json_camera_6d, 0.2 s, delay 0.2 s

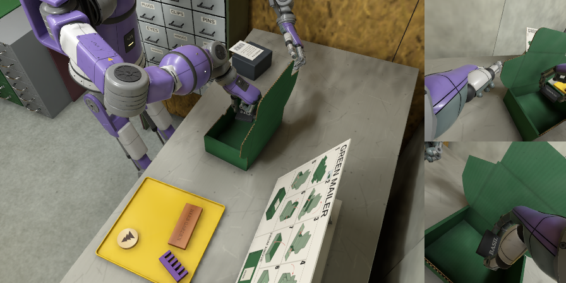R 108 -93 1094, 4 63 77, 92 27 -28, 50, tips 15 13 124, 24 78 125, 7 78 125, -10 43 56. L 229 -261 1189, -45 86 23, -76 -51 41, 0, tips 64 -96 80, 23 -81 104, 5 -84 111, -13 -78 105. Base. Camera 914, -5 -63 -77
{"right": {"position": [0.108, -0.093, 1.094], "rotation": [0.384, -0.726, 0.571, 0.922, 0.272, -0.275], "gripper": 0.050, "thumb": [0.015, 0.013, 0.124], "index": [0.024, 0.078, 0.125], "middle": [0.007, 0.078, 0.125], "ring": [-0.010, 0.043, 0.056]}, "left": {"position": [0.229, -0.261, 1.189], "rotation": [-0.466, -0.009, -0.885, -0.759, -0.509, 0.405], "gripper": 0.000, "thumb": [0.064, -0.096, 0.080], "index": [0.023, -0.081, 0.104], "middle": [0.005, -0.084, 0.111], "ring": [-0.013, -0.078, 0.105]}, "base": [0.000, 0.000, 0.000]}

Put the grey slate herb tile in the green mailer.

{"right": {"position": [0.150, -0.107, 1.164], "rotation": [0.371, -0.729, 0.575, 0.928, 0.261, -0.267], "gripper": 0.035, "thumb": [0.015, 0.028, 0.122], "index": [0.023, 0.070, 0.124], "middle": [0.006, 0.070, 0.123], "ring": [-0.010, 0.043, 0.056]}, "left": {"position": [0.229, -0.261, 1.189], "rotation": [-0.466, -0.010, -0.885, -0.759, -0.509, 0.405], "gripper": 0.000, "thumb": [0.064, -0.096, 0.080], "index": [0.023, -0.081, 0.105], "middle": [0.005, -0.084, 0.111], "ring": [-0.013, -0.078, 0.105]}, "base": [0.000, 0.000, 0.000]}
